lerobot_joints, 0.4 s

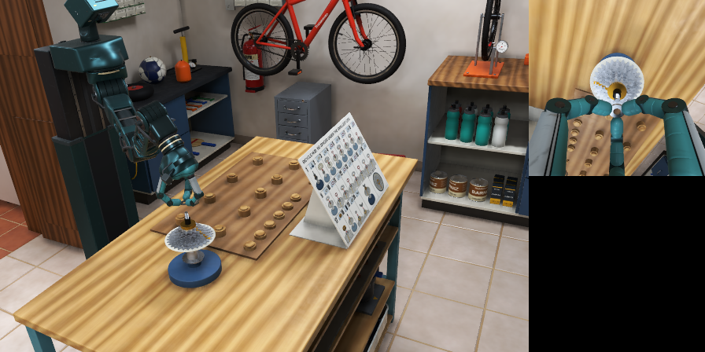R joints 27 70 63 15 -95 163, 637 -256 221, 0 0 -100, -100 6 0, 17, tips 0 -17 136, 15 8 136, -15 8 136. Torso joints 590. Base. Camera 1486 -1037 849, -53 72 -45, 82 57 -7
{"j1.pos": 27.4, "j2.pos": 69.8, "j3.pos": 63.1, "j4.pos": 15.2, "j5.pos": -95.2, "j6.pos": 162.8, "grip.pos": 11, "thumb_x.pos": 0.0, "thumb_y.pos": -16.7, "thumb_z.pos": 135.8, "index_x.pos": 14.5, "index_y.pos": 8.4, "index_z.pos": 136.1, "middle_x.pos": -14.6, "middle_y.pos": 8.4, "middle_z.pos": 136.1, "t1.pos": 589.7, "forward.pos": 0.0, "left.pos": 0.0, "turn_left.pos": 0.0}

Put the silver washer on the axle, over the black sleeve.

{"j1.pos": 27.3, "j2.pos": 69.0, "j3.pos": 63.6, "j4.pos": 15.0, "j5.pos": -94.9, "j6.pos": 162.6, "grip.pos": 1, "thumb_x.pos": 0.0, "thumb_y.pos": -15.4, "thumb_z.pos": 134.8, "index_x.pos": 10.0, "index_y.pos": 5.9, "index_z.pos": 133.3, "middle_x.pos": -10.1, "middle_y.pos": 5.4, "middle_z.pos": 133.3, "t1.pos": 589.6, "forward.pos": 0.0, "left.pos": 0.0, "turn_left.pos": 0.0}
